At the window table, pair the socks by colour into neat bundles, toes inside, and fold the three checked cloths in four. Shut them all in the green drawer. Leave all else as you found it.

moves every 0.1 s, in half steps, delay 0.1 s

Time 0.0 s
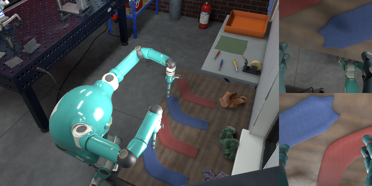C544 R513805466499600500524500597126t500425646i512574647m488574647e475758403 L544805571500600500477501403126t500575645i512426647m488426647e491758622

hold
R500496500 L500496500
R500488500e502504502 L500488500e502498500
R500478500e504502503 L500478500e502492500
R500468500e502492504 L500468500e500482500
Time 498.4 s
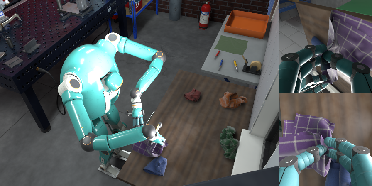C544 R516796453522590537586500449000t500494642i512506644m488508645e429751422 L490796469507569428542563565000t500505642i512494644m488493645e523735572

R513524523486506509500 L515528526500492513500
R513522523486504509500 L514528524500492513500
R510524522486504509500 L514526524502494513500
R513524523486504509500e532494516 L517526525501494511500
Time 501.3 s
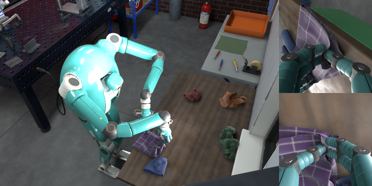C544 R526816466503600504580500440000t500491643i512509645m488509645e453752441 L499816485499571429510570570000t500508644i512492646m488492645e524749593

R505498496t500494501i500505501m500505501 L501494497
R505500496t500495500i500506500m500506500 L499494498t500505500i500495500m500495500
R503498496i500503500m500503500 L499494498t500504500i500496500m500496500
R504494498t500497500i500504500m500504500 L499494507
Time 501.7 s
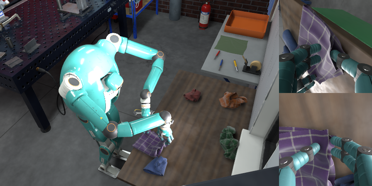C544 R527816466503600504580500440020t500481646i512517647m488517647e454752441 L499815485499571429510570570017t500518646i512484646m488484646e524748592

R505490497m500502500 L498496519
R504486498 L498498528
R503484496t500499500i500501500m500501500 L499498530t500501500i500499500m500499500
R503484496t500499500 L497498530
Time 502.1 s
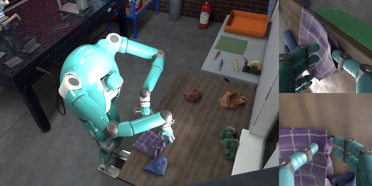C544 R528814465503600504580500440026t500478646i512521647m488521647e455751441 L498814488499571429510571570022t500520645i512481646m488481646e525748595

R501484497t500499500i500501500m500501500 L500498531t500501500i500498500m500498500
R496476497498496501500t500499500 L502490532505494502500
R490466498498494501500 L504478536509488505500t500502500i500498500m500498500
R484458499496492502500 L505468538511484508500
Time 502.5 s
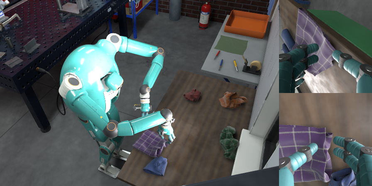C544 R528809465503600504580500441028t500477646i512522647m488522647e455749440 L498813495499572430508570571025t500521645i512480647m488480646e525747601

R479454497496490502500t500499500i500501500m500501500 L506466539513482509500t500502500i500498500m500498500
R477454498496490502500 L507464539515482508500
R479456497497490504500 L509464538515482508500t500501500
R484464499497492504500 L506470530511484510500
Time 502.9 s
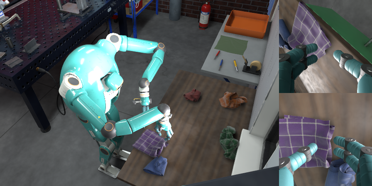C544 R524800464502600501584499446029t500476646i512523647m488522647e453745437 L500806504504578437494563578029t500523645i512478647m488478646e527740606

R488474499497494504500 L504478522508488507500
R493486499
L501496502
L500500500
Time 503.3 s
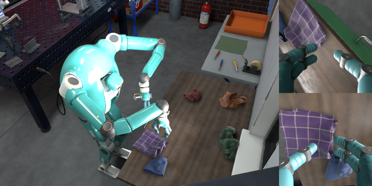C544 R521794464500600500587500450030t500476646i512523647m488523647e453742435 L501801509505582442484558580029t500524646i512477647m488477647e527735609

hold
B501500500
B507504500
B519511501
R504502500500500500500 B531519501
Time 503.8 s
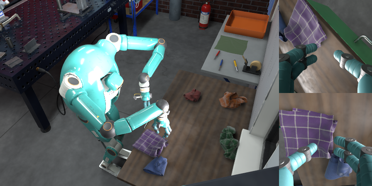C544 R521793463500600500587500450030t500476646i512523647m488523647e454742435 L501801509505582443485558580029t500524646i512477647m488477647e529735609

R510506502 L509504500501500502500 B541525501
B548529502
B549530502
B546528502
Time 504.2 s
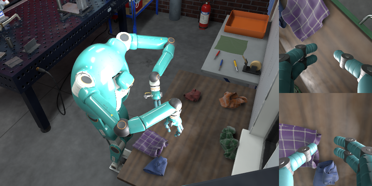C544 R542794466500600500587500450030t500476646i512523647m488523647e473742437 L521801511505582443484557581029t500524646i512477647m488477647e548735611

B540524501
B530518501
L496498500 B517511501
hold
